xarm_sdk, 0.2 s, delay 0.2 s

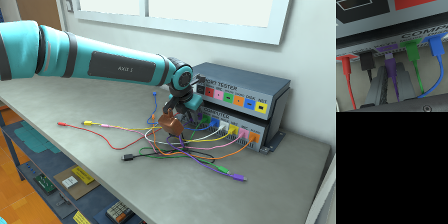R 721 -91 63, 50 0 -87, 0 -100 0, 16. Base. Camera 99 -491 465, 68 57 -46, 65 -76 1
arm.set_servo_cartesian([721.0, -90.8, 63.1, 179.9, -30.0, 0.1])
arm.set_gripper_position(122)
base.move(0.0, 0.0, 0.0)

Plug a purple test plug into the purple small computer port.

arm.set_servo_cartesian([725.2, -90.7, 62.7, 179.8, -29.9, 0.2])
arm.set_gripper_position(3)
base.move(0.1, 0.0, 0.0)
